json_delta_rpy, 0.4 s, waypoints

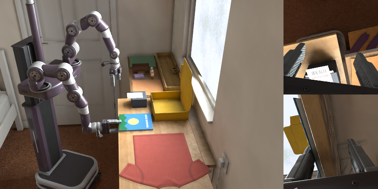R 512 -11 -20, 91 41 1, 1 0 -100, 64. L 368 262 163, 0 0 -100, 0 100 0, 94. Base. Camera 1196 -1495 1209, -29 81 -51, 94 33 0

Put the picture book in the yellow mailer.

{"right": {"position": {"x": -29.0, "y": -13.8, "z": -2.9}, "rotation": {"roll": -0.1, "pitch": 0.2, "yaw": 0.0}, "grip": 0.67}, "left": {"position": {"x": 0.3, "y": -0.1, "z": 0.0}}}
